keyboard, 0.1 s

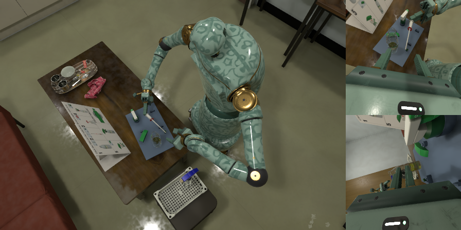R -229 1254 649, -5 16 -99, 2 99 15, 11. L -47 1132 449, -55 68 48, 67 1 74, 62. Base. Camera 1866, -4 89 45, 100 4 0

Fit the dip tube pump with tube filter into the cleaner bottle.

R> d2 f1 s4 j2 x11 L> d5 s1 i2 q1 j1
